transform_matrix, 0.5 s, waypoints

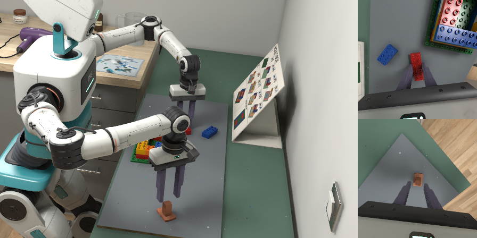R 465 -328 83, 0 0 -100, -82 -57 0, 45. L 475 184 27, 0 0 -100, -94 -34 0, 30. Base. Camera 517 -1508 1024, -3 87 -50, 99 9 9
right matrix: 0.567 -0.824 -0.003 0.465 -0.824 -0.567 0.001 -0.328 -0.002 0.002 -1.000 0.083; gripper: 0.045
left matrix: 0.340 -0.941 0.003 0.475 -0.941 -0.340 0.002 0.184 -0.001 -0.004 -1.000 0.027; gripper: 0.030
base: 0.000 0.000 0.000

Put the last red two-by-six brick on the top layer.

left matrix: 0.323 -0.946 0.003 0.467 -0.946 -0.323 0.000 0.173 0.001 -0.003 -1.000 0.073; gripper: 0.020
